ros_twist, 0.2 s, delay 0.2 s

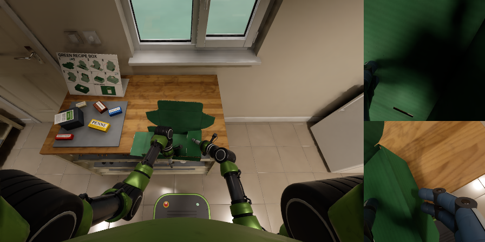R 436 -136 892, 43 -1 -90, -42 -89 -19, 60, tips 0 -77 144, 12 0 141, -12 1 142. L 408 77 824, 16 1 -99, -97 -21 -16, 126, tips 0 75 146, 12 -74 147, -12 -74 146. Base. Head 0 60. Camera 95 -1 1772, 50 0 -86, 0 -100 0

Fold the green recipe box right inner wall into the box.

right_twist: {linear: {x: 0.019, y: 0.008, z: -0.030}, angular: {x: 0.09, y: 0.05, z: 0.69}}
right_gripper: {position: 0.059}
right_thumb: {thumb_x: 0.000, thumb_y: 0.000, thumb_z: 0.000}
right_index: {index_x: 0.000, index_y: 0.000, index_z: 0.000}
right_middle: {middle_x: 0.000, middle_y: 0.000, middle_z: 0.000}
left_twist: {linear: {x: 0.000, y: 0.000, z: 0.000}, angular: {x: 0.00, y: 0.00, z: 0.00}}
left_gripper: {position: 0.117}
left_thumb: {thumb_x: 0.000, thumb_y: 0.000, thumb_z: 0.000}
left_index: {index_x: 0.000, index_y: 0.000, index_z: 0.000}
left_middle: {middle_x: 0.000, middle_y: 0.000, middle_z: 0.000}
cmd_vel: {linear: {x: 0.000, y: 0.000}, angular: {z: 0.00}}
head: {pan: 0.00, tilt: 0.00}
